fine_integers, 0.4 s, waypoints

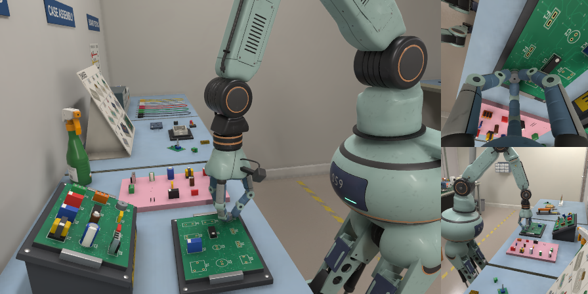R 401 55 40, 2 -1 -100, 100 -9 2, 14, tips 0 -15 146, 13 8 146, -13 7 146. Base. Camera 587 687 400, -25 -92 -31, -96 27 -3
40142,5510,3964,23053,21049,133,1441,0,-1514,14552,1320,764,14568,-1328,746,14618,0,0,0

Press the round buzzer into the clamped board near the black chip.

40152,5455,2935,23055,21046,135,0,0,294,13591,-923,-494,13054,1043,-614,12991,1,-8,0
